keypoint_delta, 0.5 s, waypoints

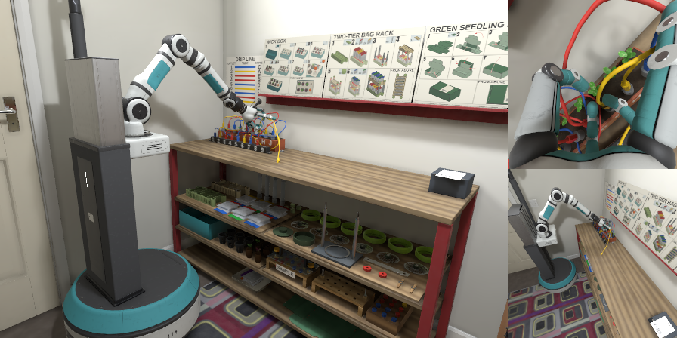R 55 249 1892, 73 55 41, -47 84 -27, 31, tips 0 -23 132, 113 -37 129, 14 20 132, -14 19 132, -109 -35 133. Base. Camera 1173, 1 27 96, 100 -2 0

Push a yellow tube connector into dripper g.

R497513498493512497508486504t500507500i500501500m495493500r505493500l496499496 B500500500
